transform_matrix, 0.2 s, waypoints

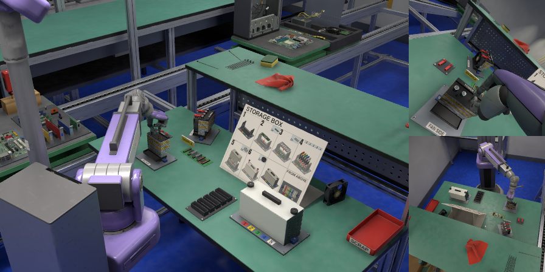R 639 288 150, 0 1 -100, 97 -26 0, 0, tips 15 39 121, 16 61 122, 6 33 77, -8 27 70, -16 30 59. Base. Camera -711 -797 1165, 73 45 -52, 53 -85 0
matrix: 0.259 0.966 -0.002 0.639 0.966 -0.259 0.006 0.288 0.005 -0.003 -1.000 0.150; gripper: 0.000; thumb: 0.015 0.039 0.121; index: 0.016 0.061 0.122; middle: 0.006 0.033 0.077; ring: -0.008 0.027 0.070; little: -0.016 0.030 0.059
base: 0.000 0.000 0.000

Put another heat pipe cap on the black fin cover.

matrix: 0.259 0.966 -0.001 0.641 0.966 -0.259 0.006 0.290 0.005 -0.003 -1.000 0.146; thumb: 0.016 0.047 0.118; index: 0.017 0.054 0.120; ring: -0.008 0.027 0.071
base: 0.000 0.000 -0.001
